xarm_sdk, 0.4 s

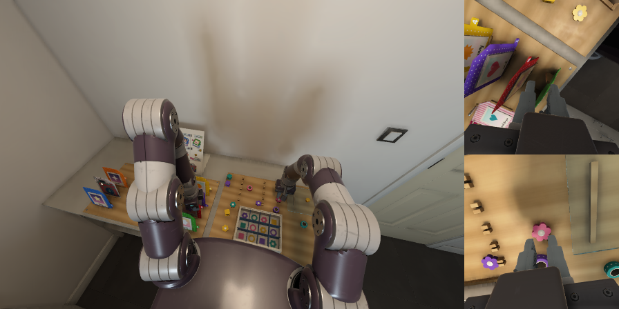R 489 -162 896, 0 0 -100, -1 -100 0, 19. L 284 246 1020, 1 0 -100, -93 -36 -1, 20. Base. Camera 20 17 1712, 65 14 -74, 21 -98 0
right.set_servo_cartesian([488.6, -161.7, 895.8, -180.0, -0.1, -0.4])
right.set_gripper_position(171)
left.set_servo_cartesian([284.2, 245.5, 1019.7, -179.7, 0.0, -68.8])
left.set_gripper_position(181)
base.move(0.0, 0.0, 0.0)

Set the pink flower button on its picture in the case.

right.set_servo_cartesian([489.6, -161.5, 859.2, -180.0, -0.1, -0.4])
left.set_servo_cartesian([284.3, 245.6, 1019.5, -179.7, -0.1, -68.8])
